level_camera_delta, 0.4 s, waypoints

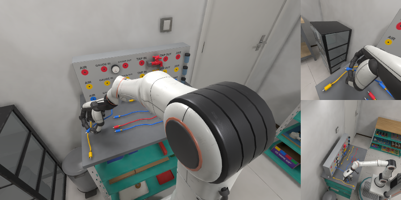R -284 529 432, -25 91 -32, -80 0 60, 0, tips 25 50 154, 29 78 156, 9 64 89, -15 61 79, -31 60 72. Base. Head -23 38. Camera 586, 0 62 78, 100 0 0

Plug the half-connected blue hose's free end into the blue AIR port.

R451489537507554495500t501513494i501488494m500500500r500500500l501500500 B500500500
